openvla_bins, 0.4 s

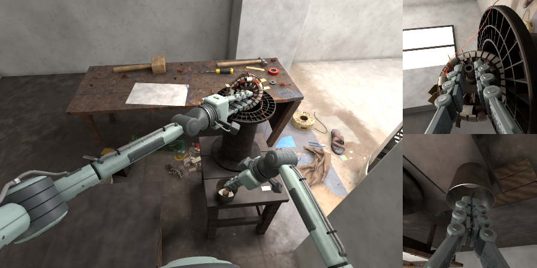R 96 172 730, -41 44 80, -59 54 -60, 0. L 141 -113 690, 74 -37 56, -1 83 56, 15. Camera 1091, 0 -70 -71

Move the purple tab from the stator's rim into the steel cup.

120 142 148 129 129 129 33 128 128 128 128 128 128 0
